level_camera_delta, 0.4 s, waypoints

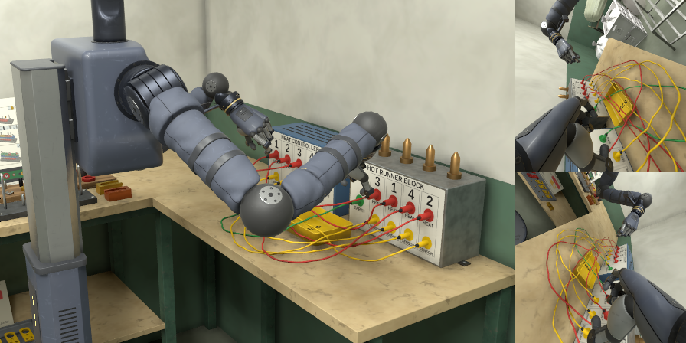R 220 496 1471, 33 90 28, -54 -6 84, 32, tips 16 14 108, 16 79 109, 6 43 74, -10 40 66, -22 39 59. L 10 495 1804, 41 87 26, -54 0 84, 32, tips 16 -15 108, 15 -80 109, 6 -43 74, -10 -41 66, -22 -39 59. Base. Camera 1542, 0 29 96, 100 0 0

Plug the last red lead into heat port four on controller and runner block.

R492502494495500495500t500500501i500500500m500500500r500500500l501500500 L488502494500501500499t500500500i501500500m500500499r500500500l500500500 B500500500
